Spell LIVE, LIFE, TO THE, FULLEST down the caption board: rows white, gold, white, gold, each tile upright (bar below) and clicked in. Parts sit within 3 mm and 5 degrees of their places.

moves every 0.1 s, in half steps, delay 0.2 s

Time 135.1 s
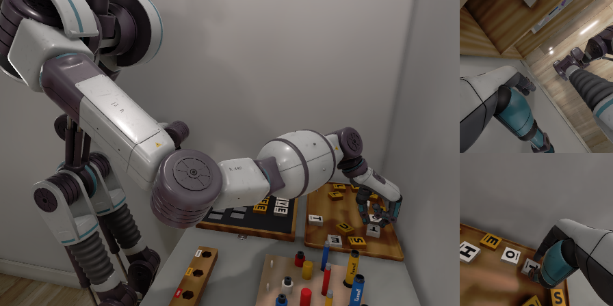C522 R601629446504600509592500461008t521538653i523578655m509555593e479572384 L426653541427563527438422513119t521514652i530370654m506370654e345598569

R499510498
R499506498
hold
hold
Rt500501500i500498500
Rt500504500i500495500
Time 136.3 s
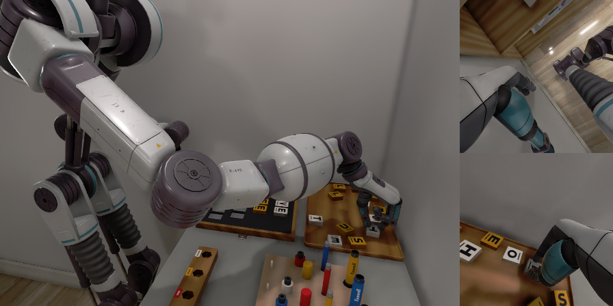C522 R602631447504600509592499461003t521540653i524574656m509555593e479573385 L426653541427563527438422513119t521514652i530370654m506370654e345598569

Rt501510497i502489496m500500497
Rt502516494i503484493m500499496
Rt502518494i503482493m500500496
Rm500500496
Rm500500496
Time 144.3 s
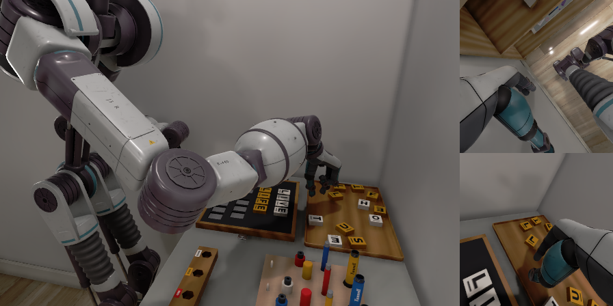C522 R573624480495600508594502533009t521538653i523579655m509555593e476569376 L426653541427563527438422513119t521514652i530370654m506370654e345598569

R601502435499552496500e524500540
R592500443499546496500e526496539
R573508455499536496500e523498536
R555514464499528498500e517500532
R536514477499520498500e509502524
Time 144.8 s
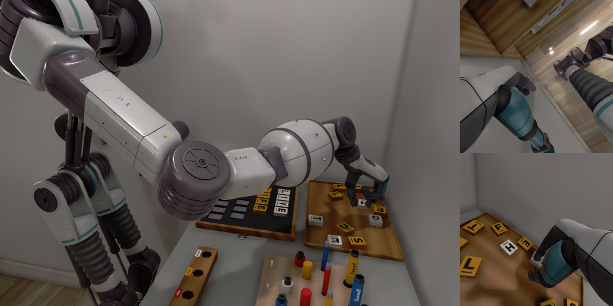C522 R600624462500600509599501487009t521538653i523579655m509555593e483569385 L426653541427563527438422513119t521514652i530370654m506370654e345598569

R519516488499512498500e504504516
R507514495
hold
R500500500
hold
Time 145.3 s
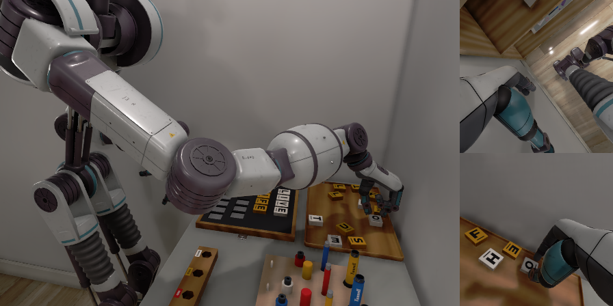C522 R607627458502600509597500474009t521538653i523579655m509555593e485569391 L426653541427563527438422513119t521514652i530370654m506370654e345598569

hold
hold
R506506504
R512512508
R510514509
R507514506
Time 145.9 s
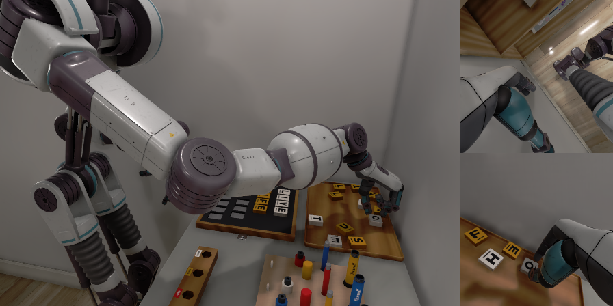C522 R607628458502600509597500475009t521538653i523579655m509555593e486569391 L426653541427563527438422513119t521514652i530370654m506370654e345598569

R503514501
R500510500
hold
R500504500
Rt500502500i500499500
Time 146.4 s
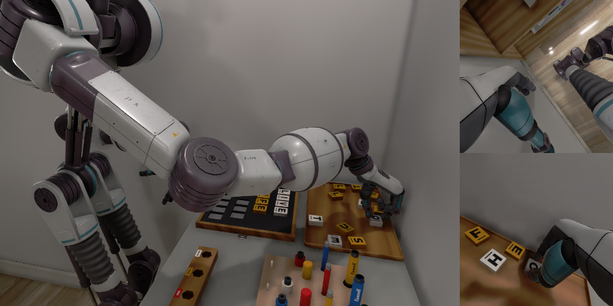C522 R609631460502600509597500475008t521538653i523579655m509555593e486570394 L426653541427563527438422513119t521514652i530370654m506370654e345598569

Rt500505500i501496500
Ri500498500
Rt500505500i500501500
Rt500506500
R499504498t500505500i500501500
Rt500505500
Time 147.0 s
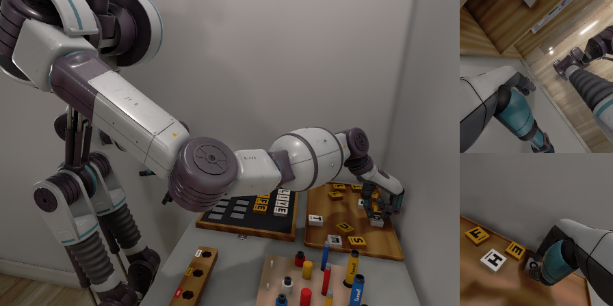C522 R609631460502600509597500475004t521542654i523578655m509555593e486570394 L426653541427563527438422513119t521514652i530370654m506370654e345598569

Rt500506500
Rt500507499
Rt500505498i500495499m500500499
Rt501510496i502488497m500500496
Rt501514494i502483495
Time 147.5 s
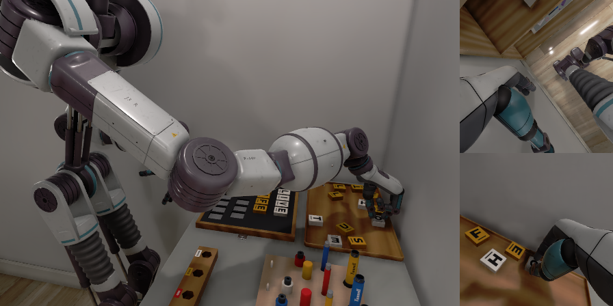C522 R609631460502600509597500475000t522547654i523580655m509555593e486570394 L426653541427563527438422513119t521514652i530370654m506370654e345598569

Ri503483495m500500496
Rm500500496
Rm500500496
Rm500500496
Rm500500496
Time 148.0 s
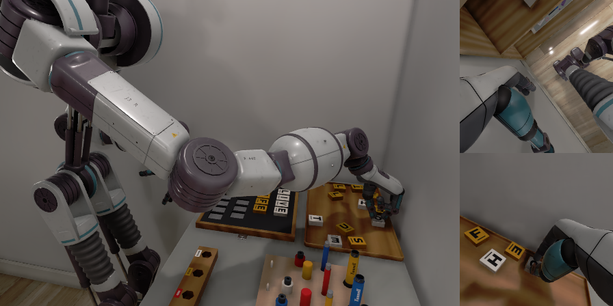C522 R609631460503600509597500475000t521548653i524578655m509555588e486570394 L426653541427563527438422513119t521514652i530370654m506370654e345598569

hold
R500496500m500500496
R498488501
R500474500
R500468500500498500500m500501498
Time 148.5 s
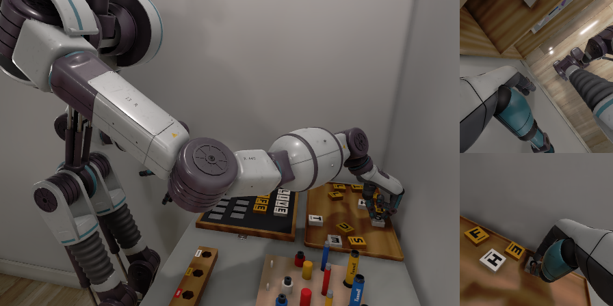C522 R609631460502600509597500475000t521548653i524578655m509555582e486570394 L426653541427563527438422513119t521514652i530370654m506370654e345598569

R493470503499488498500
R482480509499476498500e492488469
R472486515499458496500e485488455
R460488520497440493500e478486444
R447494525497426493500e477484440
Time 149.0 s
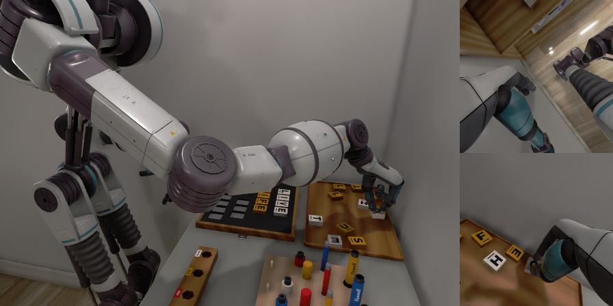C522 R607624461503600509599499483000t520548653i524578655m509556578e486568390 L426653541427563527438422513119t521514652i530370654m506370654e345598569

R442496529497416493500e480476443
R442500529495416493500e492464452
R448498527495420493500e501456463
R450500526498424494500e505464479
R450500526496426495500
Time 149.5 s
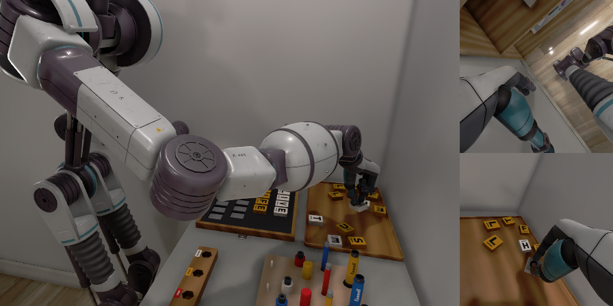C522 R594623467505600506587493549000t520548653i524578655m509556578e482562376 L426653541427563527438422513119t521514652i530370654m506370654e345598569

R447502525494424496500
R446500527494420496500
R444500528495416498500
R441500531492412497500
R440500534492412497500
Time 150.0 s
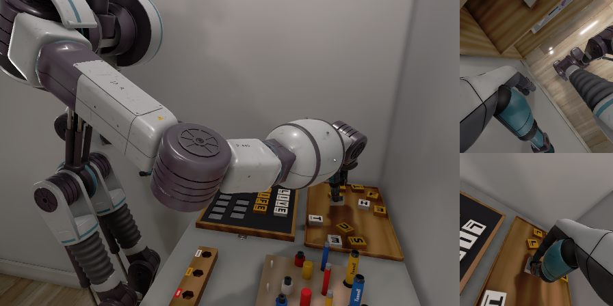C522 R580623473507600504534494594000t520548653i524578655m509556578e483557374 L426653541427563527438422513119t521514652i530370654m506370654e345598569

R440500534490412497500e537486552
R441502531489410498500e543478556
R441500531489410498500e543478561
R439500532489412498500e540478564
R439500532487412499500e536476565
